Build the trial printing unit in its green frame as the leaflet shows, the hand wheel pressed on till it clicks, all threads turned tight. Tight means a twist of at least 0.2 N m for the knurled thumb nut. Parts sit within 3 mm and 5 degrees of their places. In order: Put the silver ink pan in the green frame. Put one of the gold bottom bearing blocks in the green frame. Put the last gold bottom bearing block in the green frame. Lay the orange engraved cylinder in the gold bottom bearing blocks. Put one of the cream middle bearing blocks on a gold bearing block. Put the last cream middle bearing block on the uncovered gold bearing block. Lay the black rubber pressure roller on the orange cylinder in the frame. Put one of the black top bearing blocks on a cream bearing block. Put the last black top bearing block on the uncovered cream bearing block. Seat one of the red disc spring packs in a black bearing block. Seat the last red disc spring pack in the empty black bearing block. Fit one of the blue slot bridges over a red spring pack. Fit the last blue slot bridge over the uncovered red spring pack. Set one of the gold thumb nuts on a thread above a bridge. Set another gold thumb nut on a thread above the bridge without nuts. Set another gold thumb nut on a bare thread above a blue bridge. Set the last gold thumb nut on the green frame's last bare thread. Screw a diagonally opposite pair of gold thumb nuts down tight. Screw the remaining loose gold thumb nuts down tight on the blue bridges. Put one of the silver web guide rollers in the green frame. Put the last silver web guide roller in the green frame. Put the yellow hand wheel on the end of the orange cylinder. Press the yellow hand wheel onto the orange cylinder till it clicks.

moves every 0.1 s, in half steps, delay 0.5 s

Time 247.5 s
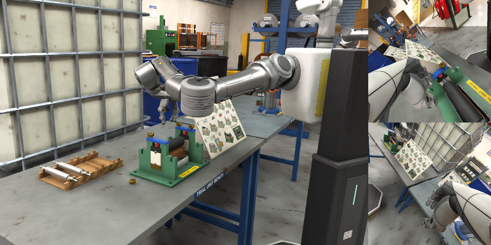C516 R704550690500600500401500517034t514526634i525576636m507576636r489576631e777494617 L485587566502600501441502419041t514478634i525420636m507421635r489456571e514544476

L460566389498462502500
L471576393498474502500
L483580409
L492578430498496502500
L499562456
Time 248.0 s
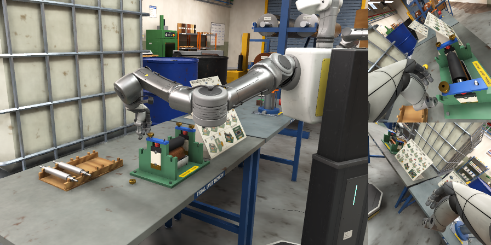C516 R704550690500600500401500517034t514526634i525576636m507576636r489576631e777494617 L463597543501600501484501401041t514478634i525420636m507421635r489456571e523549468

L501542478
L502520490
hold
hold
hold
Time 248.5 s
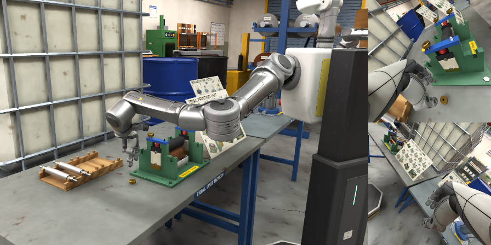C516 R704550690500600500401500517034t514526634i525576636m507576636r489576631e777494617 L456616520501600501499501400041t514478634i525420636m507421635r489456571e532558464

L500508500
L502520500500498502500
L502536502
L502546500
L500546500e496516510
L500540500t500498500i500502500m500502500
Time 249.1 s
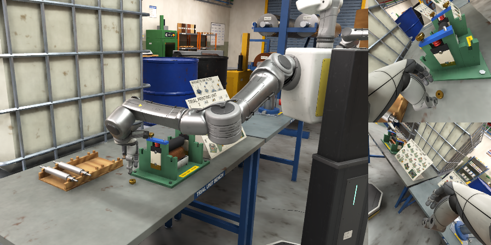C516 R704550690500600500401500517034t514526634i525576636m507576636r489576631e777494617 L456620518501600500499500400041t514478634i525420636m507421635r489456571e533560464

L500526500t500496500
L502514498t501490499i500505499m500505499r500500498
Lt500499500i500501500m500501500r500501500
Lt500502500r500501500
L502500500t500502500i500500501m500501500r500500501
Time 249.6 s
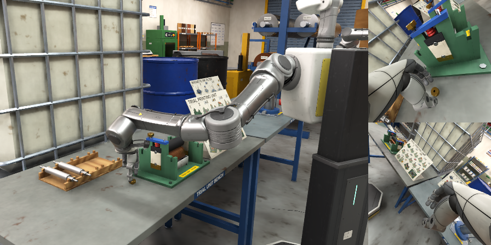C516 R704550690500600500401500517034t514526634i525576636m507576636r489576631e777494617 L456629519500600500500500400041t514478634i525420636m507421635r489456571e533565466

Lt501496500i500505500m500505500
Lt501491500i500508500m500509500
Lt502490500m500510500
Lt500497500i500506500m500505500
Lt500503500i500506500m500501500
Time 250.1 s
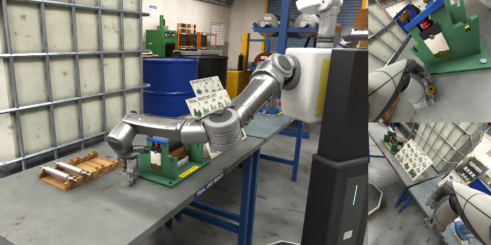C516 R704550690500600500401500517034t514526634i525576636m507576636r489576631e777494617 L456633519500600500500500400034t515473634i525423635m507424635r489457571e533566467

Lt501486496i499508498m499507497r500500499
Lt503469488i498514494m499514493r500500497
L502498498t504467486m499514493
Lt503472489i498513495m500513494r500500497
L502494500t502474491m500513495r500500497
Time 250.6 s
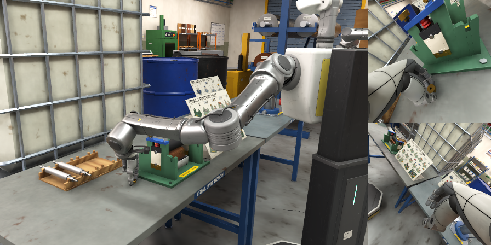C516 R704550690500600500401500517034t514526634i525576636m507576636r489576631e777494617 L456633519500600500500500400020t516467634i526430636m507432636r489457571e533566467

L500488500t502475490i497515495m500514494r500500497
L500480500t502475491r500500497
L502466498t502477492i497513496m499513495r500499497
L502456498t502478492m499512495r500499497
L502458498t502478492i498512496m499511495r500499497
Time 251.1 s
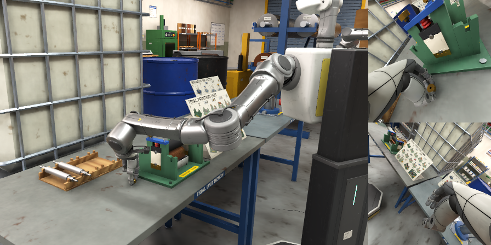C516 R704550690500600500401500517034t514526634i525576636m507576636r489576631e777494617 L456633519500600500500500400016t516465633i526432635m506433635r489457568e534566467

L500468500t502479493i499511497m500510496r500499497
L502484500t501480493
Lt501480494r500499499
Lt501480494r500498499
L500498498t501481494i498510497
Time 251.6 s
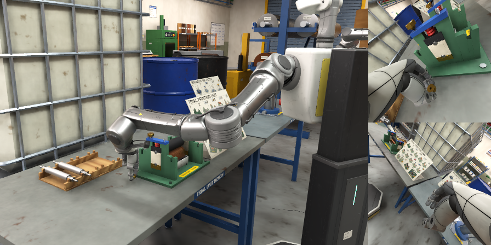C516 R704550690500600500401500517034t514526634i525576636m507576636r489576631e777494617 L457627519500600500500500400017t516466634i525432635m507434635r489456564e534563465

L500494498t501481494i498509497m499509496
L502482500500504500500t501482494
L504462500500510500500t501483494
L508432502500518502500t501483494
L514404504500526502500t501481494
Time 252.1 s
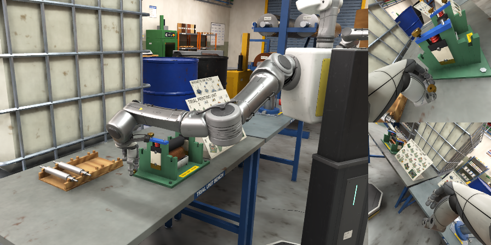C516 R704550690500600500401500517034t514526634i525576636m507576636r489576631e777494617 L457623519500600500500500400017t516466634i526432635m507434635r489454560e534562464

L526384509500536500500t502477492i498512496m500511495e482442493
L538378513500546498500t503472489i497514495m499513494e478438497
L551390520502552498500t503471489i497515495m499514494e482448499
L561406524502556498500t503471489e486460502
L569432526502558498500t503471488e490472502
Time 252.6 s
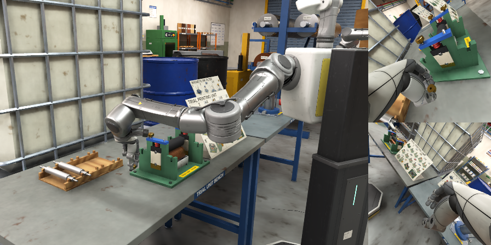C516 R704550690500600500401500517034t514526634i525576636m507576636r489576631e777494617 L457616519499600500494500400017t516466634i526432635m507434635r489453560e533558464

L573456526500556498500t503472489
L573484526500544498500t502474490i498514495m500513494
L565506524500532498500t502475490
L549524518502518496500t502476491i498513495m500512494
L532530511t502477492m500512495
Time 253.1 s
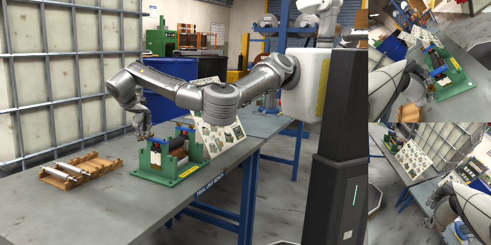C516 R704550690500600500401500517034t514526634i525576636m507576636r489576631e777493617 L467589523498600502455501411016t516466634i526432635m506434635r489453560e530545462

L516528505500502498500t502477492i497512496m500511495
L506518500t501484495i498509498m500508497
L502508500t501484495
Lt501484495
Lt501484495
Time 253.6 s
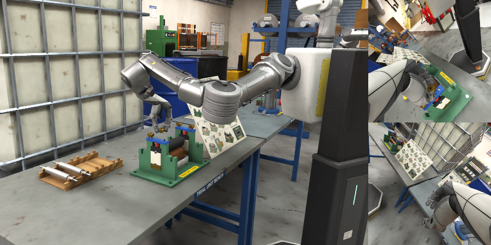C516 R704550690500600500401500517034t514526634i525576636m507576636r489576631e777494617 L484586529499600502428501431016t516466634i526432635m506434635r489453560e530545461

Lt500484495m500508497
Lt500484495i498509497
L500502498t500484495
L500506496500500498500t500484495
L502508498t500484495
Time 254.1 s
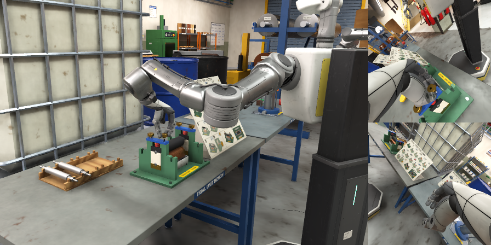C516 R704550690500600500401500517034t514526634i525576636m507576636r489576631e777494617 L486590530500600502427501432017t516466634i526432636m506434635r489453560e531547461

L502508498t500484495i499509497
L502508498t500484495
L500506498t500484495e502498498
L500504498t500483495e502498498
Lt501481493i498511496m500510495e500494498
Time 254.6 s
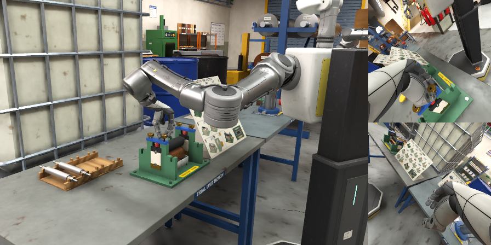C516 R704550690500600500401500517034t514526634i525576636m507576636r489576631e777494617 L486591530501600502427502432017t516466634i525432636m507434635r489453560e531548461

Lt501478492i498512496m500511495
Lt501475490i498513495m500513494
Lt501480494i498511497m499510496
Lt500493498i499504499m500503499
Lt500501500i499500500m499500500
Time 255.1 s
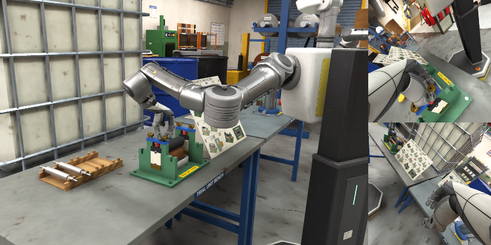C516 R704550690500600500401500517034t514526634i525576636m507576636r489576631e777493617 L486593530501600502427502432017t516466634i526432636m507433636r489453560e531548461

Lt500501500i500499500m500499500
Lt500501500
Lt500501500i500499500m500499500
Lt500503500i500497500m500497500
Lt499507500i500493499m500492499r500502503
Lt499506500m501492499r500501505
Li500497500m500495500r500501506
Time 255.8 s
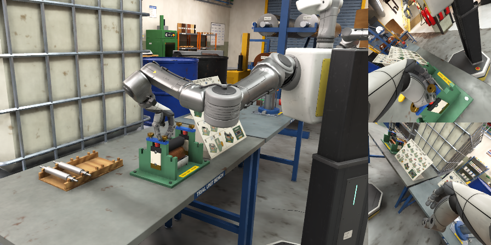C516 R704550690500600500401500517034t514526634i525576636m507576636r489576631e777494617 L486593530501600502427502432021t516467634i526430636m506431636r489453560e531547461

L502498500m500499500r500501506
L502490500r500501505
L502482500500502500500m500501500r500502504
L502474498r500501503
L502472498r500501502
L500474500
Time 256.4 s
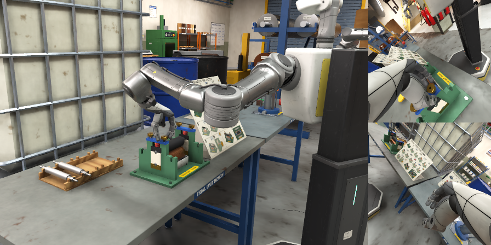C516 R704550690500600500401500517034t514526634i525576636m507576636r489576631e777494617 L485593529501600502427502432035t515474634i526423635m507423635r489454564e531547461

L500478500
L500486498
hold
hold
hold
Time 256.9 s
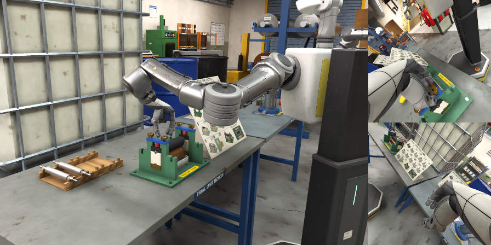C516 R704550690500600500401500517034t514526634i525576636m507576636r489576631e777494617 L486588529501600502426502432034t515474634i526424636m507424635r489456571e531546461

R502496498 L502496500
R502488498e500486500 L502486500e502488500
R502474500e500472500 L502474498e502474498
R502462500e500460502 L502462498e502460498
R502452498e500456500 L502452498e500454500
R500440498e500452500 L500440500e500448500
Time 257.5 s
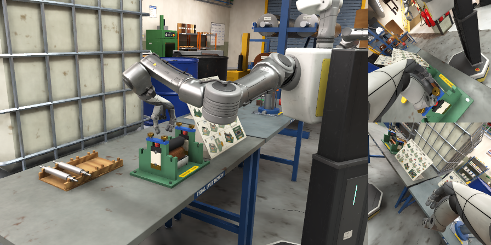C516 R704550690500600500401500517034t514526634i525576636m507576636r489576631e777494617 L485586529501600502426502432034t515474634i526424636m507424635r489457571e530545461

R502442498e500452500 L500442498e500450500
R502450498e500452500 L502450498e500452500
R502452498e500452500 L502452500e500452500
R500454500e500452500 L502452500e500452500
R502454500e500454500 L500452498e500454500
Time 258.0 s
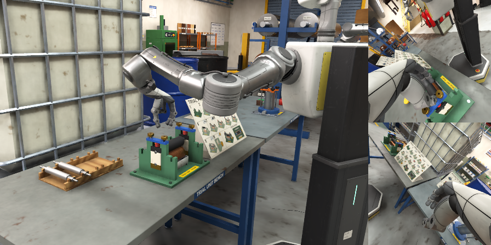C516 R704542690500600500401500517034t514526634i525576636m507576636r489576631e777487617 L486578530501600502426502432034t515474634i526424636m507424635r489457571e530538461

R502454498e500454500 L500454498e500456500
R502452498e500454500 L500452500e500454500
R500454498e500454500 L502452500e500454500
R502454500e500454500 L502454498e502454498
R502454500e500454500 L502454498e502454498
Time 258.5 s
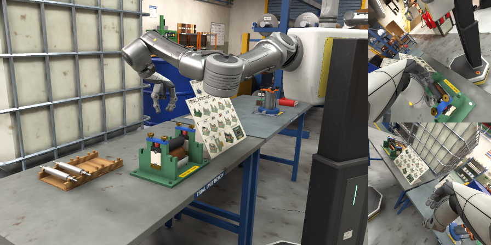C516 R704529690500600500401500517034t514526634i525576636m507576636r489576631e777474617 L486565530501600502426502432034t515474634i526424636m507424635r489457571e530525461

R502458498e500454500 L502458498e502456500
R500468498e500456500 L502466500e502460500
R502482498e500472500 L502482500e502476500
Le500490500
L502498498
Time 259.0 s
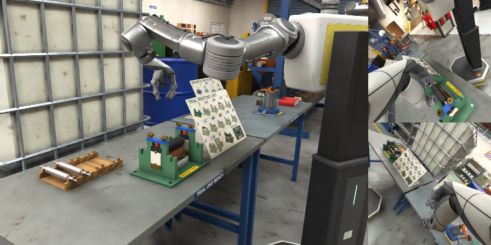C516 R704517690500600500401500517034t514526634i525576636m507576636r489576631e777463617 L486553530501600502426502432034t515474634i526424636m507424635r489457571e530513461

hold
hold
hold
B499501500
B496506500
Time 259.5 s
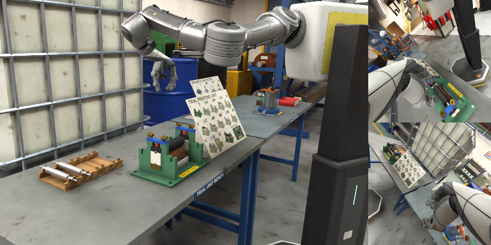C516 R704511690500600500401500517034t514526634i525576636m507576636r489576631e777454617 L486546530501600502426502432034t515474634i526424636m507424635r489457571e530505461

B492513500
L498500494 B488520500
L494502490502500500500 B483526501
B479532501
B475538501
L500500498 B472544501
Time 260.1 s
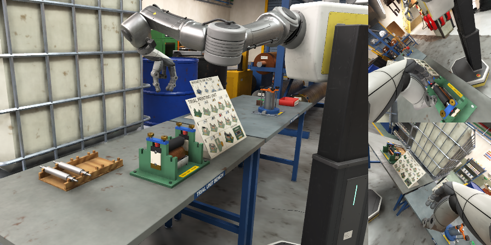C516 R704511690500600500401500517034t514526634i525576636m507576636r489576631e777454616 L485546529501600502426502432034t515474634i526424636m507424635r489457571e530505460

B469549501
B467553501
B464556501
B462559501
B460562501
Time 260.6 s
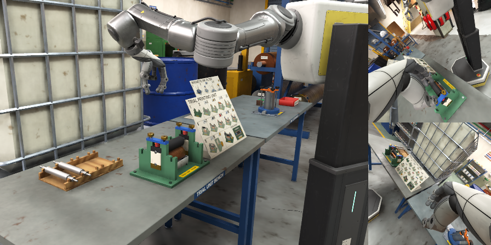C516 R695511675500600500401500516034t514526634i525576636m507576636r489576631e768454602 L476546514500600502427502432034t515474634i526424636m507424635r489457571e522505446

B460563501
B459564501
B460564501
B460563502
B461561502
